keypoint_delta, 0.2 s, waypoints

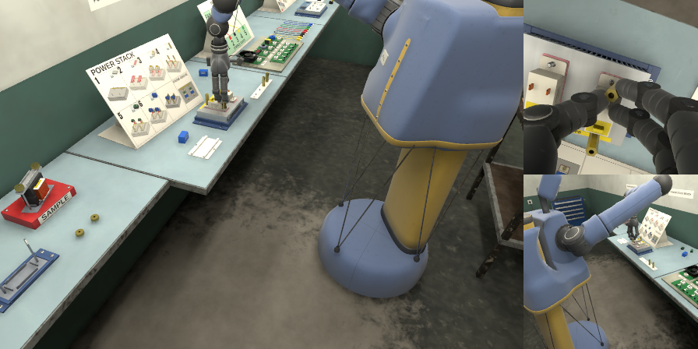R -132 654 1276, 3 100 1, -10 1 -100, 1, tips 0 -13 177, 15 14 178, -15 8 177. Base. Camera 1579, 2 63 77, 100 -3 0

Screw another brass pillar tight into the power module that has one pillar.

R501502505506499493493499506t500507497i500488496m500494498 B500500500
